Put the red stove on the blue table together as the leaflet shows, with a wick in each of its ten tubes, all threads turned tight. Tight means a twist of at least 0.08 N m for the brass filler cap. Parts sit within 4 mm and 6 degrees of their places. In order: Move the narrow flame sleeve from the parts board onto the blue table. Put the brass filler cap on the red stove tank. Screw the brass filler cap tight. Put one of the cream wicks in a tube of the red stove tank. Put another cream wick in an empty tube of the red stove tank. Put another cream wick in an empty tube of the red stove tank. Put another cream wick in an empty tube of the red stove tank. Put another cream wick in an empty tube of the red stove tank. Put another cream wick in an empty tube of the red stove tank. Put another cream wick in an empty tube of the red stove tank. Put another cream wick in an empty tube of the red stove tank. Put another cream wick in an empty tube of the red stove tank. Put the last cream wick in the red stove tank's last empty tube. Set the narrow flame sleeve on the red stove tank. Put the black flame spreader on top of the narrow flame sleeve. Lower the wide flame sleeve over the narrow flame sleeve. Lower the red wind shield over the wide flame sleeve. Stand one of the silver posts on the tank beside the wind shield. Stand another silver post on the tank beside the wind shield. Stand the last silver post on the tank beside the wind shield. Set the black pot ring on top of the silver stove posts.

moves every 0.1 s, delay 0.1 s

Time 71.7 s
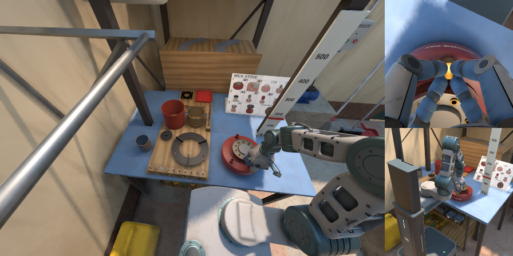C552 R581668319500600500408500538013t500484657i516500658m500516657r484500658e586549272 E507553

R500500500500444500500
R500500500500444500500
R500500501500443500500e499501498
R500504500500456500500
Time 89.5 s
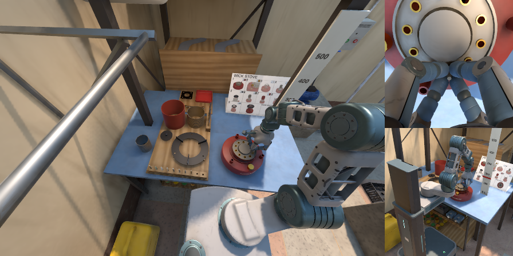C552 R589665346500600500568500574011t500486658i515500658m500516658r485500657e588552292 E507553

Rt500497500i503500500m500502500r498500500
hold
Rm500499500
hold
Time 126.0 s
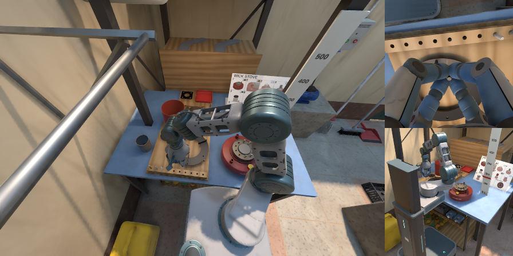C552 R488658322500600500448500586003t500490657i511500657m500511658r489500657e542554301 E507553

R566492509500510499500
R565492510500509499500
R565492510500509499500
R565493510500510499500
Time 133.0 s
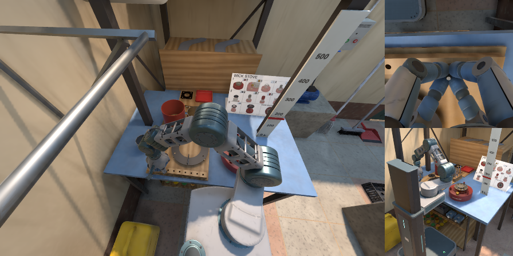C552 R458680319500600499439500579005t500488658i512500658m500512659r487500658e513570307 E507553

R500486501500501500500t500503499i498500499m500495498r503500499
R504473501t500506497i494500496m500490495r508500496
R509462503500500499500t500510495i490500493m500486492r512500493
R522459507500497499500t500510495i489500494m500485492r513500493
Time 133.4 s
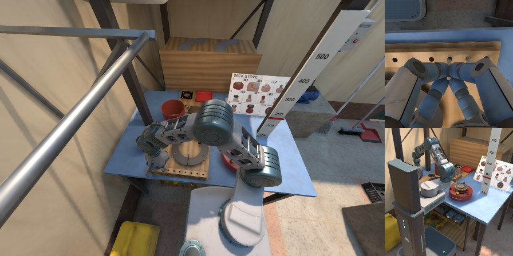C552 R459672319499600499439500579004t500489659i511500658m500511659r488500658e516567306 E507553

R537464512500495500500t500510495i488500494m500485492r513500493
R551474515500494500500
R559484517500493499500
R562491519500492499500
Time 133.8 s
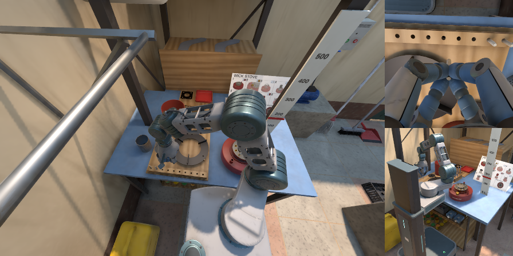C552 R475659325499600500433499574003t500490658i510500657m500511658r489500658e532557305 E507553

R563493520500491499500
R564493519500491499500
R564493519500492499500
R563493519500492499500
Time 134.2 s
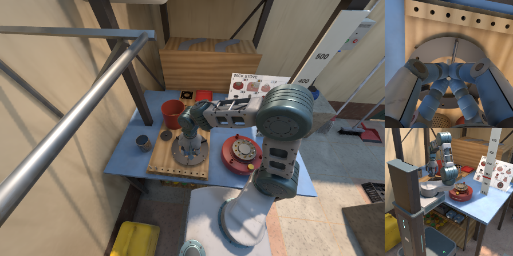C552 R502656333499600500424500565003t500490658i510500657m500511658r489500658e552552302 E507553

R563493520500492499500
R563493519500492499500
R563493519500492499500
R563492519500492499500
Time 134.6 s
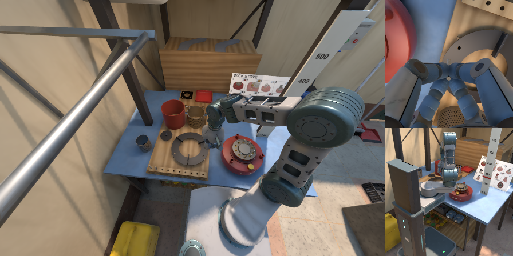C552 R529653342499600500417500556003t500490658i510500657m500511658r489500658e567549296 E507553

R563493519500492499500
R563494520500492500500
R561496519500492500500
R554502516500492499500e514506502
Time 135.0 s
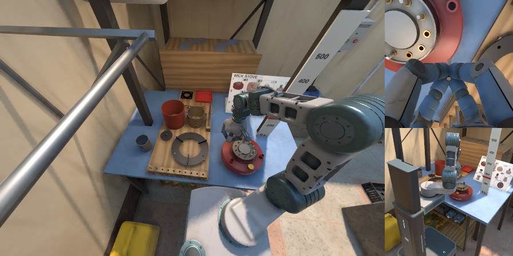C552 R555650350499600500411499546003t500490658i510500657m500511658r489500658e577548292 E507553

R543508513500494499500
R527512508501496499500
R512513505
R503509502
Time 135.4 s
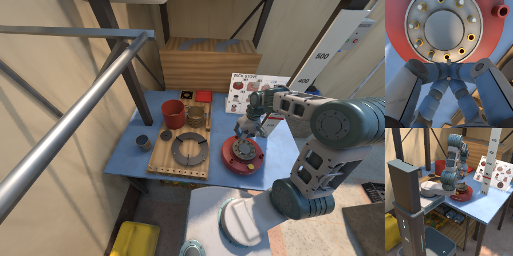C552 R571653355500600500408500538003t500490658i510500657m500511658r489500658e581550294 E507553

hold
hold
hold
hold
hold
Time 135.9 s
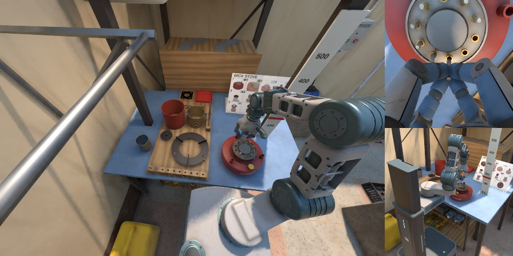C552 R572655355500600500408500538003t500490658i510500657m500511658r489500658e582550295 E507553

R499503500
R499506500
R500508500
R500510500
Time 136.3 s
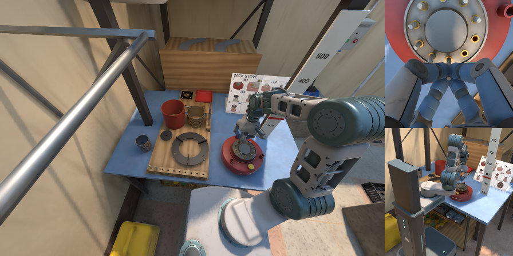C552 R571656355500600500408500538003t500490658i510500657m500511658r489500658e581551296 E507553

R500515500
R500518500
R500517500
R500513500500500500500t500507496i491500495m499489494r510500495
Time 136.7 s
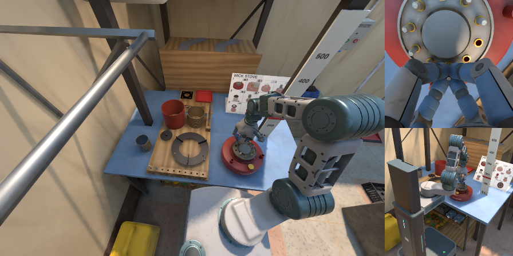C552 R571663355500600500408500538003t500490658i510500657m500511658r489500658e581552299 E507553

R500507500t500502498i497500498m500496498r503500498
Rt500499500i501500500m500501500r499500500
Rt500497500i503500500m500503500r497500500
R500500500t500495500i505500500m500505500r495500500
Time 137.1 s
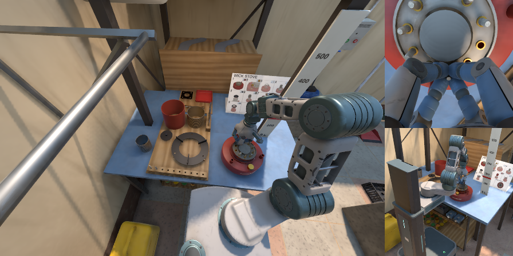C552 R571665355500600500408500538005t500488658i512500658m500512659r487500658e580553301 E507553

Rt500492500i509500500m500508499r492500500
Rt500494500i506500500m500506499r495500500
Rt500497500i503500500m500503499r498500500
R500496500
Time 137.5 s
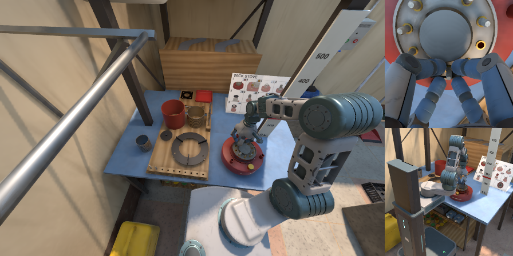C552 R571665355500600500408500538019t500481658i519500657m500519658r481500658e580553301 E507553

R500490500t500501500m500499500
R497480499
R491469497500501500500
R478467494500502500500
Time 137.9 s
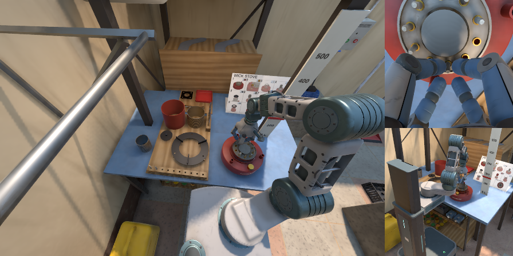C552 R570659355500600500408500539018t500482658i519500657m500519658r481500658e580552299 E507553

R462474490500504500500
R448486486499505500500
R440497483499506500500
R436504483499506500500
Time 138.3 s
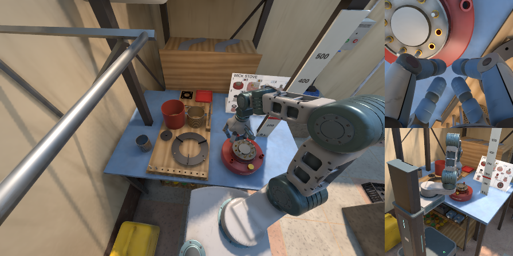C552 R553650350500600500410500544018t500482658i519500657m500518658r481500658e578548292 E507553

R435507482499507501500
R435507482500507501500
R435507482500507501500
R435507482500506501500e468507513
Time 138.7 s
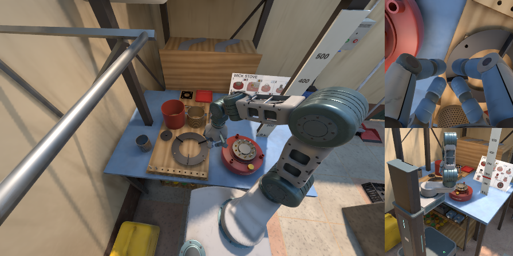C552 R526653342500600500415500553018t500482658i519500657m500518658r481500658e568549296 E507553

R435507482499506500500e465508513
R436507482500507500500e461510513
R435507483500507501500
R435507482500506501500
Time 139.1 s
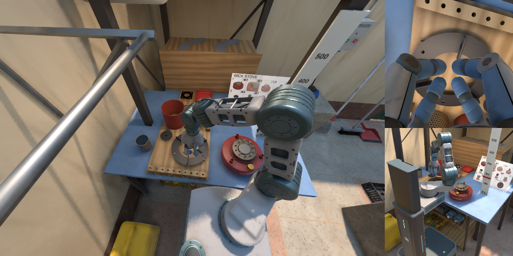C552 R499656334501600500421501561018t500482658i519500657m500518658r481500658e553552302 E507553

R436506482500506501500
R435508483500507501500
R435509483500507501500
R440514483500506501500
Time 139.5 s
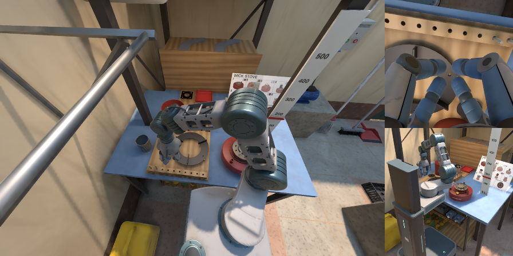C552 R471659326501600499427501569018t500482658i519500657m500518658r481500658e533557306 E507553

R446524485500505501500
R459534489500504501500
R476541494e471526502
R490538498
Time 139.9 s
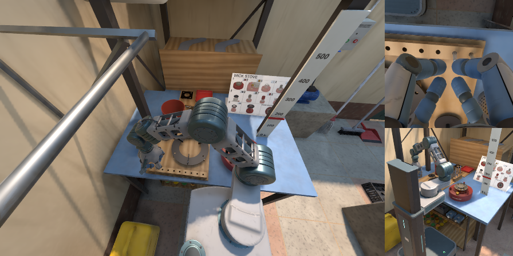C552 R451670320501600499432501573018t500482658i519500657m500518658r481500658e513566308 E507553

R498527500
R500515501
R501506501500501501500
hold
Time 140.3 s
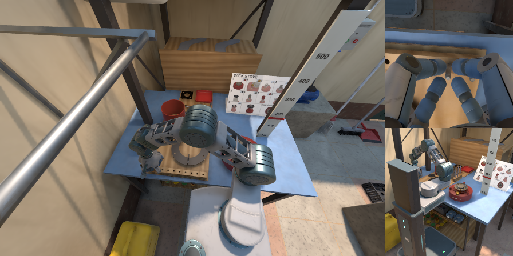C552 R449680320500600499432501573018t500482658i519500657m500518658r481500658e507573308 E507553

R501500500
hold
R500500500500499500500t500506500i495500500m500495500r506500500
R500499500500498500500
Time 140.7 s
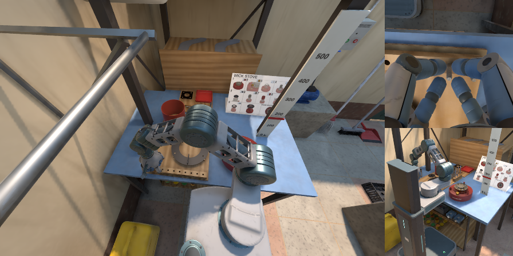C552 R449680320500600499433500574018t500482658i519500657m500518658r481500658e507573308 E507553

R500500500500498500500t500506500i495500500m500494500r506500500
Rt500506500i495500500m500494500r506500500
R500500500500501500500t500506500i495500500m500494500r506500500
Rt500501499i495500500m500499499r502500499
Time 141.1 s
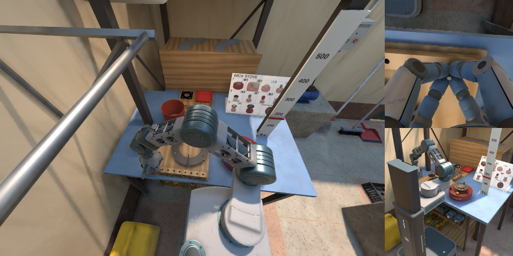C552 R449680320500600499431500573005t500489659i513500658m500513658r488500658e507573308 E507553

R500499500500499500500t500504498i498500499m500496498r504500498
R500494500500499500500t500507496i494500496m500491495r508500495
R501486500500501500500t500510495i490500493m500486493r513500493
R504473501t500511495i487500493m500484492r515500492
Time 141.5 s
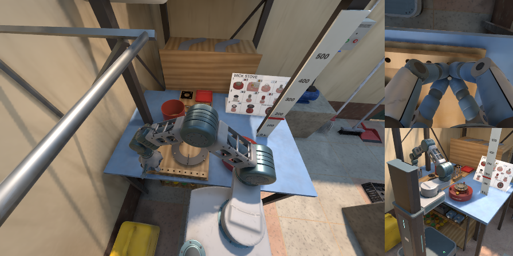C552 R449678320500600499431500573004t500490658i512500658m500512658r489500658e507572308 E507553

R509463502
R522460504500499500500m500485492
R537464506500497500500
R551474509500495500500
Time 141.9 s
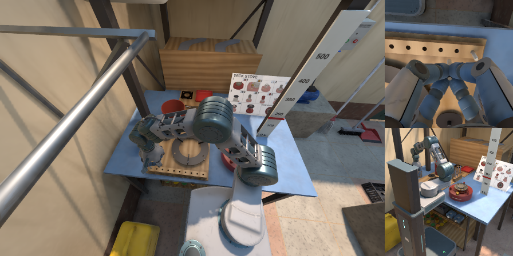C552 R456664321499600500431500573003t500491658i511500657m500512658r489500658e516565307 E507553

R560483511500495499500
R564490511500495499500
R565492511500494499500
R565493511500494499500
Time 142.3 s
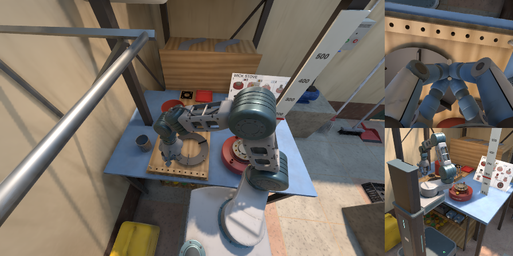C552 R481657326499600500426499567003t500491658i511500657m500512658r489500658e536555304 E507553

R565493512499494499500
R565493512499495499500
R565493512500495499500
R564493512500494499500
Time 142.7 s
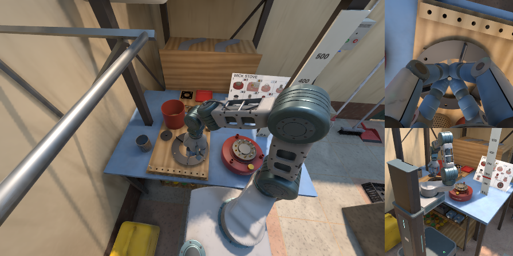C552 R508654331499600500421500561003t500491658i511500657m500512658r489500658e557550299 E507553

R564493511500494499500
R564493512500495499500
R564493512500495499500
R564494512500495499500
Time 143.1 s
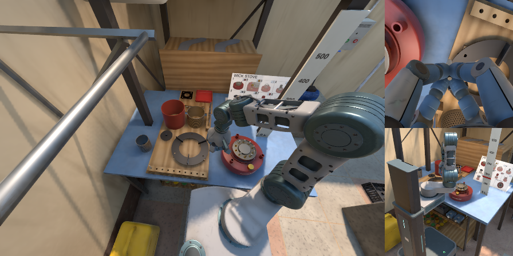C552 R535651336499600500416499554003t500491658i511500657m500512658r489500658e572547290 E507553

R563496511500495499500
R555502510500495499500
R544508508500496499500
R527513506
